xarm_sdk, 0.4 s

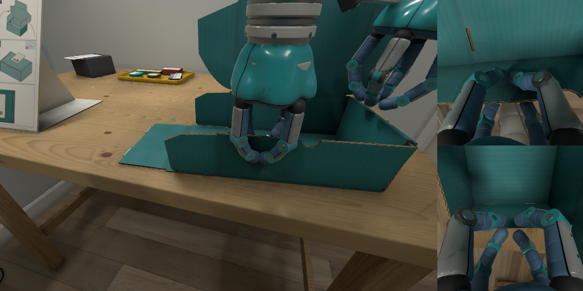R 450 -160 105, 0 10 -99, 71 -70 -7, 16, tips 0 -15 118, 16 0 119, 0 14 117, -13 0 121. L 369 -7 54, 2 0 -100, 65 -76 1, 2, tips 0 6 121, 7 0 122, 0 -9 122, -7 0 122. Base. Head 9 33. Camera 165 14 194, 83 13 -55, 16 -99 0
right.set_servo_cartesian([450.0, -160.1, 104.5, -176.0, -4.4, 45.4])
right.set_gripper_position(106)
right.move_thumb(0.0, -15.2, 118.3)
right.move_index(15.5, 0.0, 118.8)
right.move_middle(0.0, 14.0, 116.5)
right.move_ring(-12.6, 0.0, 120.8)
left.set_servo_cartesian([369.0, -7.1, 53.5, 179.2, -1.0, 40.9])
left.set_gripper_position(11)
left.move_thumb(0.0, 6.4, 121.0)
left.move_index(6.8, 0.0, 121.8)
left.move_middle(0.0, -8.5, 121.5)
left.move_ring(-7.0, 0.0, 121.7)
base.move(0.0, 0.0, 0.0)
head.move(9.2, 33.2)

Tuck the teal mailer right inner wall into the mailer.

right.set_servo_cartesian([450.7, -153.1, 83.5, -175.7, -4.6, 45.3])
right.set_gripper_position(219)
right.move_thumb(0.0, -23.0, 122.8)
right.move_index(22.2, 0.0, 122.4)
right.move_middle(0.0, 22.4, 122.1)
right.move_ring(-24.0, 0.0, 122.9)
left.set_servo_cartesian([368.8, -6.3, 45.3, 179.7, -0.7, 40.2])
left.set_gripper_position(0)
left.move_thumb(0.0, -17.4, 102.7)
left.move_index(-26.8, 0.0, 88.6)
left.move_middle(0.0, 25.7, 90.5)
left.move_ring(26.7, 0.0, 88.9)
base.move(-0.2, 0.0, 0.0)
